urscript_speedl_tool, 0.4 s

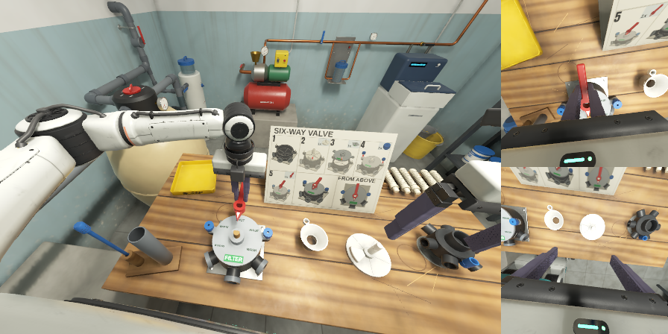R 335 308 120, 0 100 0, 99 0 -16, 128. L -28 438 294, -1 100 -2, 99 1 -12, 17. Base. Head 9 46. Camera 588, 0 72 69, 100 0 0

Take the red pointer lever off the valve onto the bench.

speedl(in_tool([0.000, 0.000, 0.000, 0.00, 0.00, 0.00]), a=5) # right
rq_move(0) # right
speedl(in_tool([0.183, -0.004, 0.108, 0.00, -0.04, 0.00]), a=5) # left
rq_move(255) # left
set_base([0.000, 0.000, 0.000])
set_head([0.00, 0.00])
